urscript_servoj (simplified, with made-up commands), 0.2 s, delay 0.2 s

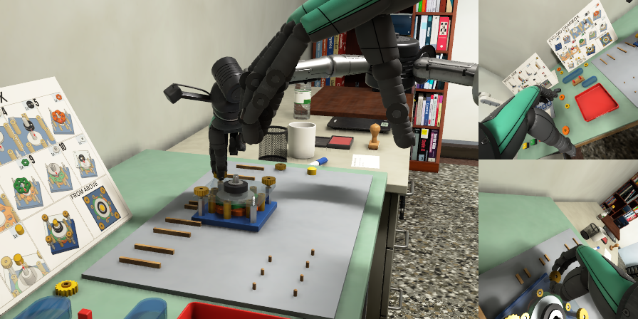R joints 112 35 -98 75 -118 100 -70, 662 -276 79, 0 1 -100, 30 -95 -1, 18, tips 14 29 124, 24 61 125, 6 62 125, -10 42 56, -22 42 51. L joints 114 82 -51 126 93 -101 43, 423 293 307, 0 0 -100, -100 0 0, 96, tips 15 12 123, 21 -106 124, 4 -106 125, -13 -107 122, -28 -104 102. Torso joints 130. Base. Camera 401 732 408, 21 -94 -28, -98 -22 1
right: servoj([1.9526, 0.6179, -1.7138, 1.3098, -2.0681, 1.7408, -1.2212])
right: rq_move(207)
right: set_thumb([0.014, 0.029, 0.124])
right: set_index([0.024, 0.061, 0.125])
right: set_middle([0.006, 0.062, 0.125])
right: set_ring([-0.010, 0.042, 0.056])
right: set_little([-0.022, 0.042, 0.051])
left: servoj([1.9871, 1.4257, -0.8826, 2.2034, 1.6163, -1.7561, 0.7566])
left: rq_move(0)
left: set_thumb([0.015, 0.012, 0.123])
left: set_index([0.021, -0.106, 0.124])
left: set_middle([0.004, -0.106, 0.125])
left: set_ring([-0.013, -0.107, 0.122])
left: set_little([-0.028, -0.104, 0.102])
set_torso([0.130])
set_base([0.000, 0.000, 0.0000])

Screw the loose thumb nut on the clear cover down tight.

right: servoj([1.9222, 0.2964, -1.7380, 0.7181, -1.8822, 1.9808, -0.8516])
right: rq_move(202)
right: set_thumb([0.015, 0.027, 0.124])
right: set_index([0.024, 0.063, 0.125])
right: set_middle([0.006, 0.064, 0.125])
right: set_ring([-0.010, 0.042, 0.057])
right: set_little([-0.021, 0.041, 0.051])
left: servoj([1.9894, 1.4233, -0.8809, 2.2009, 1.6179, -1.7588, 0.7569])
set_base([0.000, 0.000, 0.0003])
